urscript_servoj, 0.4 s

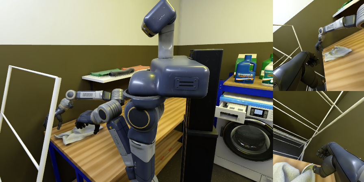R joints 8 68 -45 33 68 -55 -40, 722 -62 883, 9 10 -99, 68 72 13, 33, tips 15 23 124, 21 71 126, 4 72 125, -13 72 122, -27 74 109. L joints -9 6 -9 144 8 -90 6, 375 64 997, 30 -26 -92, -88 30 -37, 50, tips 15 -14 124, 21 -79 125, 4 -80 125, -12 -80 121, -28 -82 109. Torso joints 555. Base. Camera 10 611 1354, 23 -93 -28, -97 -23 -3
servoj([0.1374, 1.1818, -0.7769, 0.5696, 1.1787, -0.9643, -0.7001]) # right
rq_move(166) # right
set_thumb([0.015, 0.023, 0.124]) # right
set_index([0.021, 0.071, 0.126]) # right
set_middle([0.004, 0.072, 0.125]) # right
set_ring([-0.013, 0.072, 0.122]) # right
set_little([-0.027, 0.074, 0.109]) # right
servoj([-0.1645, 0.0991, -0.1564, 2.5134, 0.1352, -1.5784, 0.0996]) # left
rq_move(122) # left
set_thumb([0.015, -0.014, 0.124]) # left
set_index([0.021, -0.079, 0.125]) # left
set_middle([0.004, -0.080, 0.125]) # left
set_ring([-0.012, -0.080, 0.121]) # left
set_little([-0.028, -0.082, 0.109]) # left
set_torso([0.555])
set_base([0.000, 0.000, 0.0000])

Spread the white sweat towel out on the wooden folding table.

servoj([0.0458, 1.2309, -0.7337, 0.3482, 1.2324, -0.9316, -0.8618]) # right
rq_move(165) # right
set_index([0.021, 0.071, 0.125]) # right
rq_move(121) # left
set_base([0.000, 0.000, 0.0001])
